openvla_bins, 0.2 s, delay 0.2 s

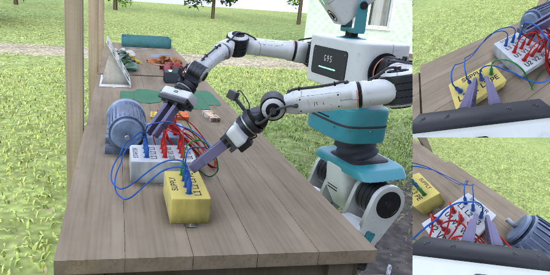R -170 -17 1514, -54 79 -30, -72 -25 65, 22. L -25 73 1251, -73 58 35, 23 -26 94, 22. Base. Camera 1369, 7 -96 -29

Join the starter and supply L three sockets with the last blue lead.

146 103 132 128 128 128 44 149 107 120 128 128 128 45 128 128 128
